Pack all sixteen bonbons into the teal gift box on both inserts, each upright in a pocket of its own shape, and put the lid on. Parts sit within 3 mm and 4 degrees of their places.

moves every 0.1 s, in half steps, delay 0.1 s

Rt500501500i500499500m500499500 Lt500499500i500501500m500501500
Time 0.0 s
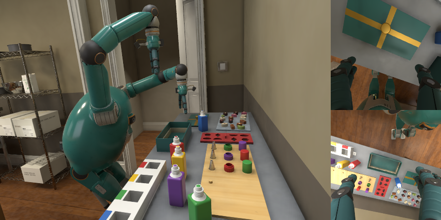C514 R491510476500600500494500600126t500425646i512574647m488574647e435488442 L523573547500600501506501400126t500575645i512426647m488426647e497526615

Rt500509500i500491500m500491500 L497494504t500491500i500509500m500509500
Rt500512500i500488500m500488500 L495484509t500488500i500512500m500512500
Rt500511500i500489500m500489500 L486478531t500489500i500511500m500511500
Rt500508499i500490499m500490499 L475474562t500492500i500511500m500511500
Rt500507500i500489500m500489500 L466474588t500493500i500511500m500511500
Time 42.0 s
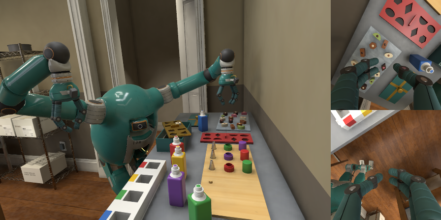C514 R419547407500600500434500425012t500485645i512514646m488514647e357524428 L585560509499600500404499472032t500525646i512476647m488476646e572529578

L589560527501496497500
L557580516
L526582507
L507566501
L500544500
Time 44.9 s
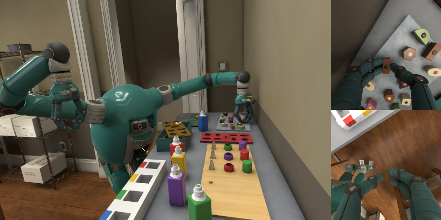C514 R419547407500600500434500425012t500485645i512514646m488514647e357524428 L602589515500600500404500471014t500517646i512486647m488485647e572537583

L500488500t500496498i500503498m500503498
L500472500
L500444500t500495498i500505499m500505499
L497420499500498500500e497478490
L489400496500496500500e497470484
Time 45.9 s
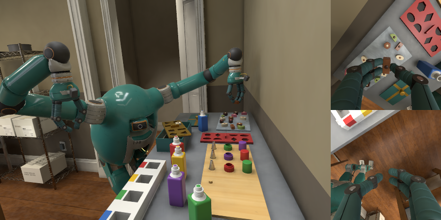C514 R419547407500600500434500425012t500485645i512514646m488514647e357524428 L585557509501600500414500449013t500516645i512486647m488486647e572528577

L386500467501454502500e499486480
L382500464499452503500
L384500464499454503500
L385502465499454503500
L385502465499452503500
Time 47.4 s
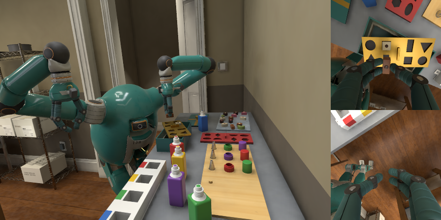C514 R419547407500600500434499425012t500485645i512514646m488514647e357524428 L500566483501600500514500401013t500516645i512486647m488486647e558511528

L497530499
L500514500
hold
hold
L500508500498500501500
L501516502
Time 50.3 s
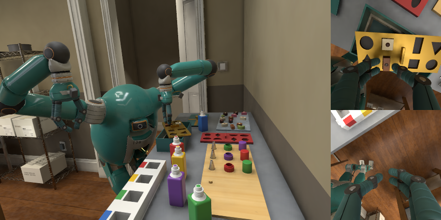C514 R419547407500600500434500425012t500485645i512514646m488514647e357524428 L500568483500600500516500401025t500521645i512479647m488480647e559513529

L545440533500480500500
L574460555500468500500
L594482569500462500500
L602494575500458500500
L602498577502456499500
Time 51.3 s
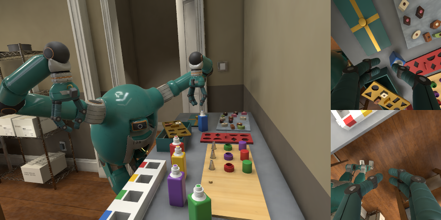C514 R419547407500600500434500425012t500485645i512514646m488514647e357524428 L546559519500600500577500436025t500521645i512479647m488479647e566521589

L602500575500458500500
L602500575502458499500
L599502574502458499500
L601508573501456497500
L590530565501462497500
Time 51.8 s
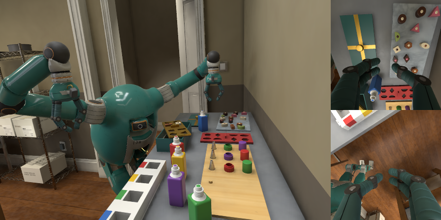C514 R419547407500600500434500425012t500485645i512514646m488514647e357524428 L573560540499600499596501471025t500521645i512479647m488479647e557527609

L570560550502470499500
L547580532502480499500
L522580514501492497500e489512519
L505564502
L499542498
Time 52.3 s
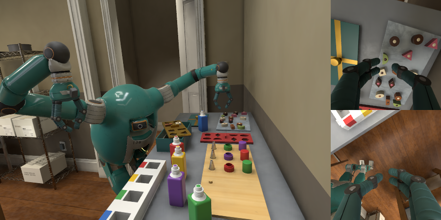C514 R419547407500600500434500425012t500485645i512514646m488514647e356523428 L584578549500600500599500487025t500521645i512479647m488479647e553530615

L497524499
hold
L500502500
hold
hold
L500508496500508500500t500501500i500499500m500499500
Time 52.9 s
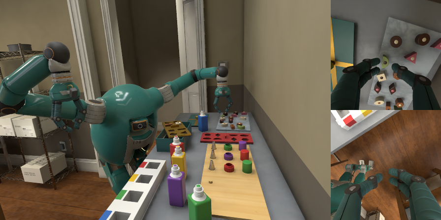C514 R419547407500600500434500425012t500485645i512514646m488514647e356523428 L584581549500600500599500486025t500521645i512479647m488479647e552530616

L498518492500514500500
L497522495500510500500
L499522498
L500520500
L500518500
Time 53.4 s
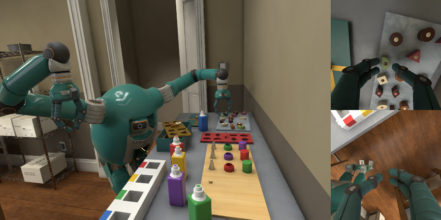C514 R419547407500600500434500425012t500485645i512514646m488514647e356523428 L583586548500600500598500480027t500522645i512479647m488479647e553530615

L501512502
L500506500
L500502500
hold
hold
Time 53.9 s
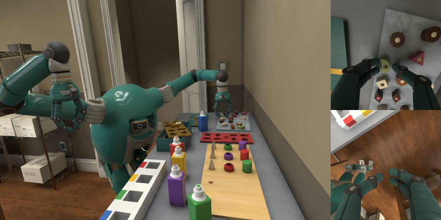C514 R419547407500600500434500425012t500485645i512514646m488514647e356523428 L583588548500600500598500480027t500522645i512479647m488479647e552530616

L500500500t500496500i500506500m500505500
hold
L500502500500498500500t500496500i500506500m500505500
Lt500496501i500505500m500505500
L500500500500498500500t500496501
L500498500t500498499i500503499m500502499
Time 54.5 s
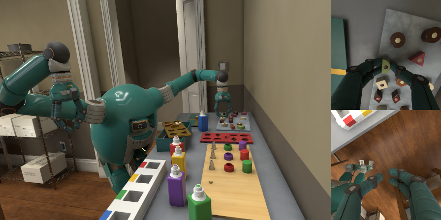C514 R419547407500600500434500425012t500485645i512514646m488514647e357523428 L583589548500600500598500481016t500518646i512485647m488484647e552530616

L500488500t500496497i500504498m500504498
L498476496m500503498
L497460479500512500500t500493498i500506499m500505499
L494452456500528500500i500505499
L491466424500548500500
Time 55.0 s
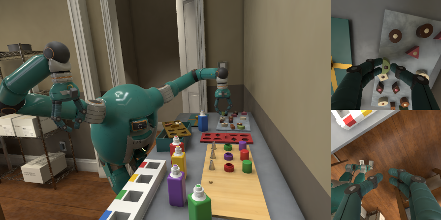C514 R419547407500600500434499425012t500485645i512514646m488514647e356523428 L583581543500600500596500472015t500517645i512486647m488485647e555529612

L488488399500564500500
L486498386500572500500
L485500385500574500500
L486500386500572500500
L486500386499572498500e530492394
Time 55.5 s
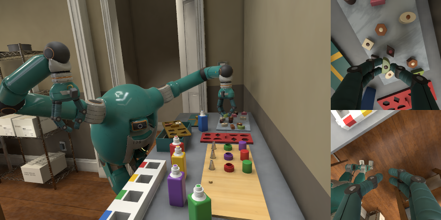C514 R419547407500600500434499425012t500485645i512514646m488514647e357523428 L580579514500600500559501420014t500517645i512486647m488485647e569527587

L486500386499572498500e521492394
L486498386499572498500e515498390
L485500389500570500500e508502389
L486502395500568500500e499500398
L489502410497560499500e495504413
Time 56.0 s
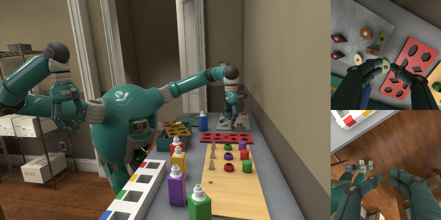C514 R419547407500600499434499425012t500485645i512514646m488514647e357524428 L577579483499600501497501400014t500517645i512486647m488485647e573526557

L491504428497546499500
L496508455499528498500
L498512479499514498500
L500510496
hold
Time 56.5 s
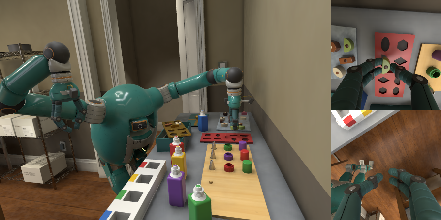C514 R419547407500600500434500425012t500485645i512514646m488514647e357523428 L576581472500600500473500404014t500517645i512486647m488485647e572528546

hold
hold
L498514505500498500500
L495526509498494501500
L497526508
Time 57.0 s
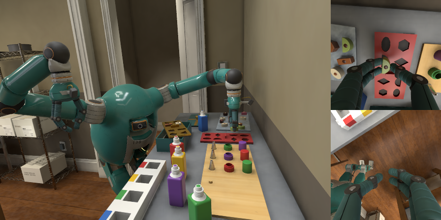C514 R419547407500600500434500425012t500485645i512514646m488514647e356523428 L576584473500600500475500403014t500517645i512486647m488485647e572529548

L499518503501498502500
L500512500
L500508500
L500506500
L500506500
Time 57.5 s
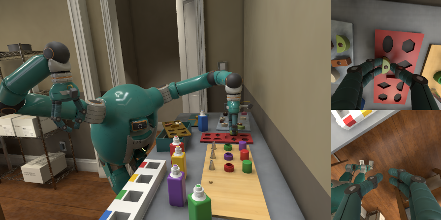C514 R419547407500600500434500425012t500485645i512514646m488514647e356523428 L575587474499600500476500403014t500517645i512486647m488485647e573530548

L499506498
L499506498
L500504500
L500502500
hold
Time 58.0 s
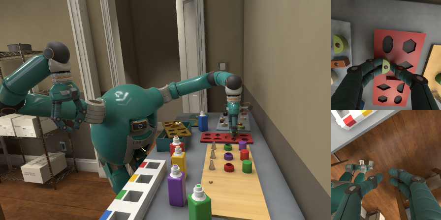C514 R419547407500600500434500425012t500485645i512514646m488514647e356523428 L575589474499600500476500403014t500517645i512486647m488485647e573531548

hold
Lt500497499i500503499m500503499
Lt500501500i500501500m500501500
Lt500502500i500498500m500498500
Lt500502500i500497500m500497500
Lt500503500i500496500m500495500
Lt500507500i500490500m500492500
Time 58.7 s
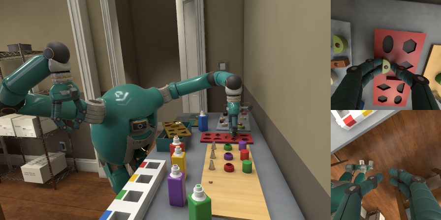C514 R419547407500600500434500425012t500485645i512514646m488514647e356523428 L575589473499600500476500403019t500519646i512484647m488483647e573531548

Lt500505500i500492500
hold
Li500498499
hold
hold
L500498500
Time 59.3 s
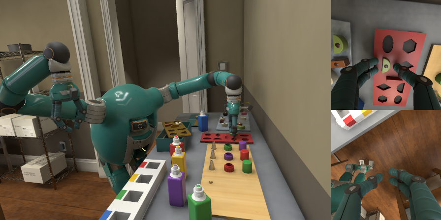C514 R419547407500600500434500425012t500485645i512514646m488514647e356523428 L575589473499600500475500403032t500525646i512476647m488476647e573531548

L500492500
L500482500
L503470514500498500500
L502458537500492500500
L506462566500486500500
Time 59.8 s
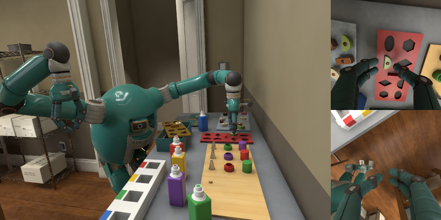C514 R419547407500600500434500425012t500485645i512514646m488514647e356523428 L576582477500600500478500402032t500525646i512476646m488476647e573528552

L509478591500480500500
L510492606500476500500
L510498611500476500500
L510500611500476500500
L510500611503474501500
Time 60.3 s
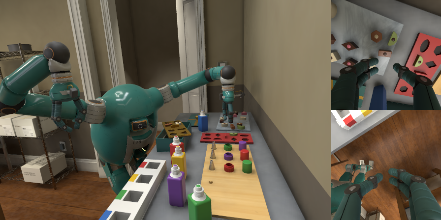C514 R419547407500600500434500425012t500485645i512514646m488514647e356523428 L578579505500600499499499400032t500525646i512476646m488476647e571527579

L511500608503476501500
L510500606501476502500
L508502594500478500500
L508502579500484500500
L506504557503488501500
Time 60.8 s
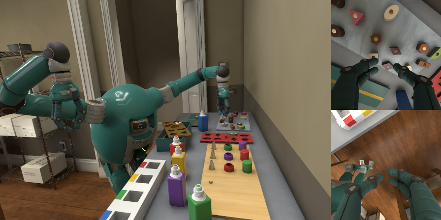C514 R419547407500600500434500425012t500485645i512514646m488514647e356523428 L579580531500600499519499402032t500525646i512476646m488476647e561528604

L503508534503492501500
L501508515
hold
L501500502500500500500
hold
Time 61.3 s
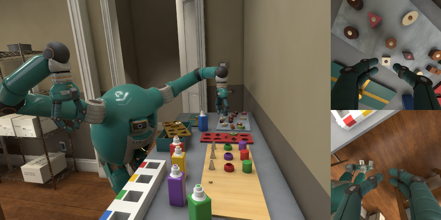C514 R419547407500600500434500425012t500485645i512514646m488514647e356523428 L580581536500600500523500403032t500525646i512476646m488476647e559528607

hold
L499504498t500501499
L499510498
L500520500t500501500
L500524500
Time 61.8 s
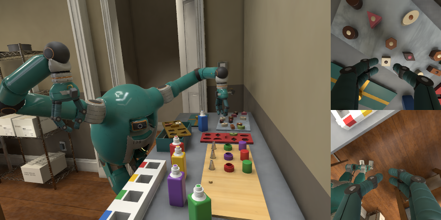C514 R419547407500600500434500425012t500485645i512514646m488514647e356523428 L580583536500600500523500403033t500526645i512476646m488476647e559528608

L500524500
L500522500
L500516500
L500510500
hold
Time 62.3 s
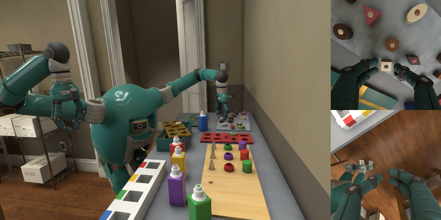C514 R419547407500600500434500425012t500485645i512514646m488514647e356523428 L580588536500600500523500403033t500526646i512476646m488476647e559528608

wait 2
Lt500495500i500505500m500506499
L500500500
Lt500495500m500506500
Lt500495500i500505500m500504500
Lt500497499i500502499
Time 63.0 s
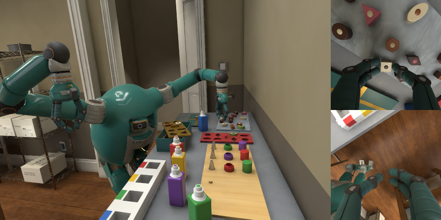C514 R419547407500600500434500425012t500485645i512514646m488514647e356523428 L580588536500600500523500403023t500521646i512480647m488481647e559528608

Lt500495498i500504499m500504498
Li500503499
Lt500494498i500504499m500505498
L500502500m500504499
hold
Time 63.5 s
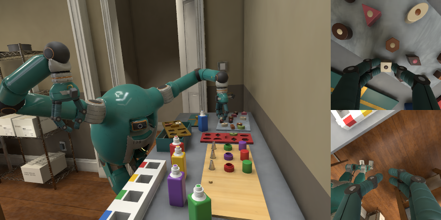C514 R419547407500600500434500425012t500485645i512514646m488514647e356523428 L580588536500600500523500403021t500520645i512481646m488482646e559528608

L500494500i500504499
L500480500
L500456500
L498428501
L490404494500506500500
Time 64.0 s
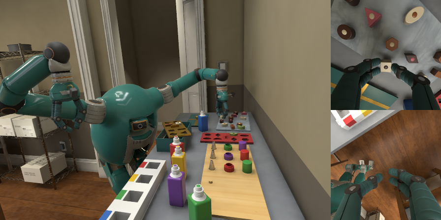C514 R419547407500600500434500425012t500485645i512514646m488514647e356523428 L580582536500600500523500403021t500520645i512481646m488482646e558528607

L477392480500514500500
L455408460500526500500
L431440438500542500500e527482438
L413470423500552500500e527478429
L405488415500556500500e526476418
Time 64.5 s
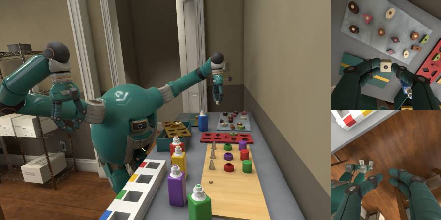C514 R419547407500600500434499425012t500485645i512514646m488514647e357524428 L568559525500600499498499400021t500520645i512481646m488482646e565524594

L405500415500558500500e523476406
L405502415500558500500e519478399
L405502415500558500500e511476392
L405500415501558502500
L406500417501556502500
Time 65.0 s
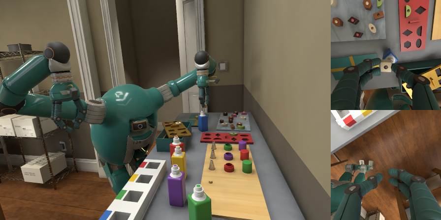C514 R419547407500600499434499425012t500485645i512514646m488514647e357524428 L540559499501600500442501419021t500520645i512481646m488482646e569517566

L406500417498556501500
L405500415498556501500e474486379
L404500414500558500500e459484377
L406504417500556500500
L409508420498554501500
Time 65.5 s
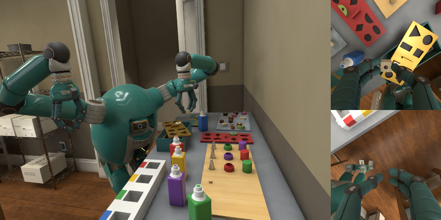C514 R419547407500600500434499425012t500485645i512514646m488514647e357524428 L517559478501600501411501455021t500520645i512481646m488482646e562514532

L424520433498546501500
L448540454498532501500
L472546474498518501500
L489536492
L499522498
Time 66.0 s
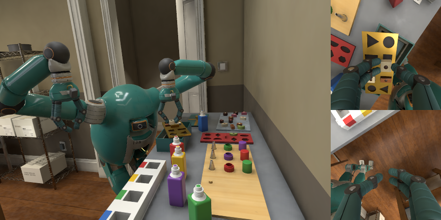C514 R419547407500600500434499425012t500485645i512514646m488514647e357524428 L502567465500600500401500485021t500520645i512481646m488482646e555519516

hold
L500502500
hold
hold
L500508500501502502500
L498516501e499502498
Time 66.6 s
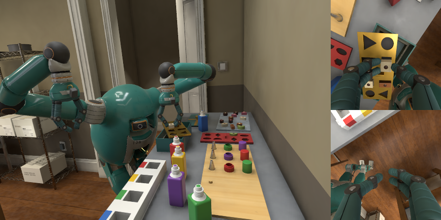C514 R419547407500600500434500425012t500485645i512514646m488514647e357524428 L502569465500600500401500485021t500520645i512481646m488482646e555520516

L498516501
L500512500
L500510500
L500508500
hold
